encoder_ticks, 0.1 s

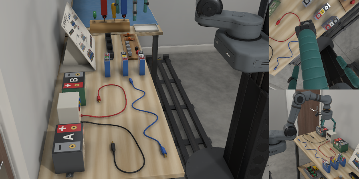R joints 29 -14 12 96 -25 86 -40, 511 -164 348, 0 0 -100, 0 -100 0, 128. Torso joints 830. Base. Camera 666 1132 777, -11 -84 -53, -99 12 1
2383,1888,2182,3140,1765,3023,1590,128,830,0,0,2048

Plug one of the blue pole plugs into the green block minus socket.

2383,1888,2180,3130,1758,3040,1583,128,806,0,0,2048
